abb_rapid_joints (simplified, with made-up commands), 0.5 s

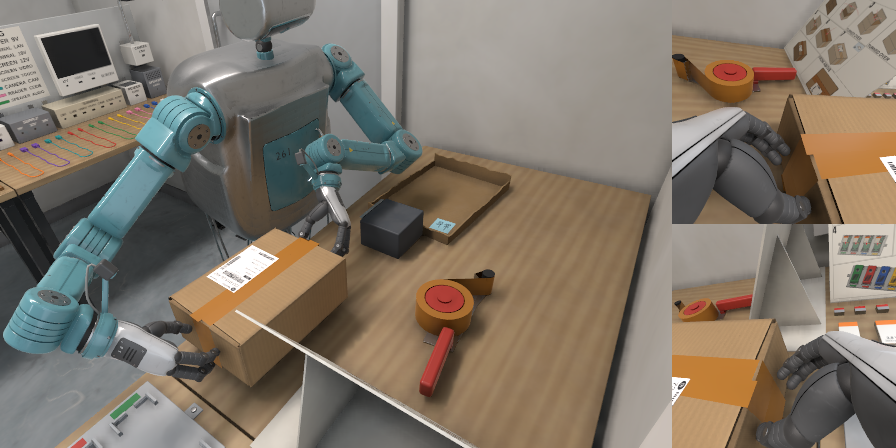R joints -6 52 44 90 98 -94 10, 363 -479 104, -14 76 -63, 96 -6 -28, 52, tips 13 14 124, 22 82 125, 4 80 125. L joints 60 3 -79 118 18 -83 127, 361 -184 103, -11 -77 -63, -96 -9 28, 50, tips 13 -16 124, 20 -83 125, 4 -80 125. Torso joints 244. Base. Camera 854 -673 645, -54 62 -57, 78 62 -6
T_ROB_R: MoveAbsJ [-6.3,51.7,44.4,90.4,97.9,-93.9,9.9], v10, fine, tool0;
T_ROB_R: g_MoveTo 51.9;
T_ROB_R: Set_thumb [12.7,13.9,124.2];
T_ROB_R: Set_index [21.5,81.5,125.5];
T_ROB_R: Set_middle [3.7,80.2,124.9];
T_ROB_L: MoveAbsJ [59.8,2.6,-79.5,117.5,17.7,-82.7,126.6], v10, fine, tool0;
T_ROB_L: g_MoveTo 50.3;
T_ROB_L: Set_thumb [12.9,-16.2,124.3];
T_ROB_L: Set_index [20.2,-82.5,125.4];
T_ROB_L: Set_middle [4.1,-80.3,125.4];
Set_torso [244.4];
Set_base [0.0,0.0,0.0];

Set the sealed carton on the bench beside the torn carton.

T_ROB_R: MoveAbsJ [-6.5,51.5,44.8,92.4,98.6,-94.1,11.8], v20, fine, tool0;
T_ROB_R: g_MoveTo 51.0;
T_ROB_R: Set_thumb [26.1,13.8,124.1];
T_ROB_R: Set_index [23.6,79.0,125.5];
T_ROB_L: MoveAbsJ [60.6,2.1,-79.0,117.9,18.4,-82.6,126.6], v20, fine, tool0;
T_ROB_L: g_MoveTo 53.8;
T_ROB_L: Set_thumb [21.2,-10.3,124.5];
T_ROB_L: Set_index [24.2,-78.8,125.4];
Set_base [-0.1,-0.1,0.0];
